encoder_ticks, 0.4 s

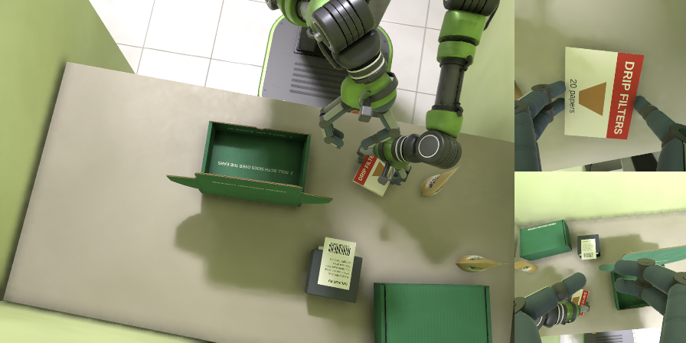R joints -29 11 134 18 -93 113, 523 9 454, 65 -2 -76, -1 -100 2, 30, tips 0 -24 129, 12 23 131, -12 23 130. L joints -1 -1 84 41 -88 67, 462 138 52, 15 -5 -99, -30 -95 0, 80, tips 0 48 146, 12 -48 147, -12 -48 147. Torso joints 767. Base. Camera 767 -112 1383, -18 -4 -98, -19 98 0
1717,2173,3571,2248,985,3337,30,0,-24,129,12,23,131,-12,23,130,2040,2039,2999,2511,1043,2807,80,0,48,146,12,-48,147,-12,-48,147,767,0,0,2048

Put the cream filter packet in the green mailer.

1717,2174,3570,2249,985,3337,31,0,-24,129,12,24,131,-12,23,131,2040,2035,3032,2511,1020,2826,65,0,40,145,12,-40,146,-12,-42,147,767,0,0,2048
